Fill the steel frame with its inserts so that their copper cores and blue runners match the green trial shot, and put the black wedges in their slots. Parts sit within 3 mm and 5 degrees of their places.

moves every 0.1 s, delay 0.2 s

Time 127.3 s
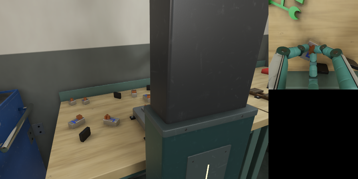C521 R561582481500600500402500517010t500480651i509505651m491505651e532511420

hold
hold
hold
R500489500
R501477501500501500500
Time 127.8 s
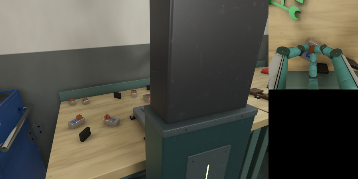C521 R561581481500600500402500517010t500480651i509505651m491505651e532511420

R505460505500509500500
R509449509500519500500t500531480i464479465m535479465
R515457515500531500500t500534476i461478459m538477459
R520474518500540500500t500537473i459476453m540476453
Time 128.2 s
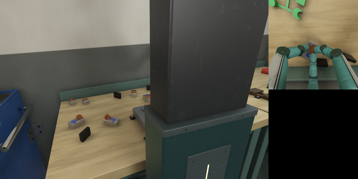C521 R562569482500600500404500527010t500480651i509505651m491505651e533509423

R521488517501542500500m540476453
R520495516502540500500m540476453
R521496515507540499500
R522493515512542498500
